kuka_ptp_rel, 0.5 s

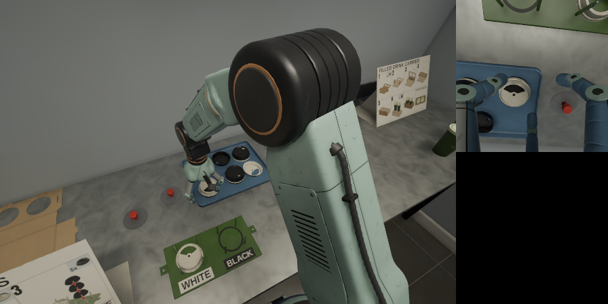R joints -10 24 107 -1 43 -54, 450 86 97, -2 1 -100, 42 91 0, 82, tips 0 -49 146, 42 24 146, -42 25 146. Torso joints 282. Base. Camera 46 176 685, 64 -30 -71, -42 -91 0

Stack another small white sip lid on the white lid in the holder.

PTP_REL {A1 4.53, A2 7.59, A3 -9.19, A4 1.01, A5 1.54, A6 -6.93}
GRIP(84.0)
SET_thumb({thumb_x 0.0, thumb_y -0.9, thumb_z 0.0})
SET_index({index_x 0.9, index_y 0.4, index_z 0.0})
